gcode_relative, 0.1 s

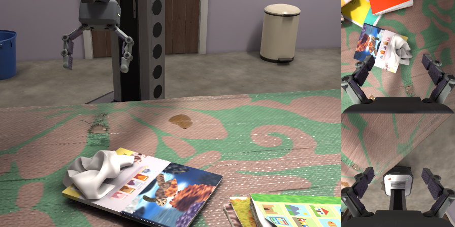R 606 12 297, 0 0 -100, 0 -100 0, 106. L 588 484 250, 46 26 -85, 50 -87 0, 106. Camera 1167 1096 565, -72 -53 -45, -59 81 1

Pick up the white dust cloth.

T1 G91 G1 X-0.1 Y0.0 Z-5.0
T2 G91 G1 X-0.1 Y0.1 Z-5.0
